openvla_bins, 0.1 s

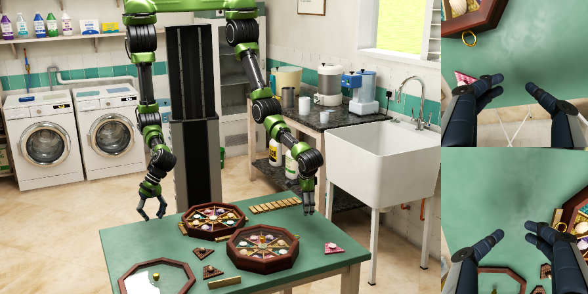R -270 275 1781, 5 94 34, 87 -20 44, 34, tips 0 -26 145, 12 25 146, -12 25 146. L 344 247 1772, 7 96 26, -4 -26 96, 36, tips 0 27 146, 12 -26 147, -12 -26 146. Base. Camera 1747, -4 -94 -33

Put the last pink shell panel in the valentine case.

113 127 127 128 120 125 68 128 128 128 128 128 128 128 128 128 130 130 124 134 162 143 72 128 128 128 128 128 128 128 128 128 128 128 128
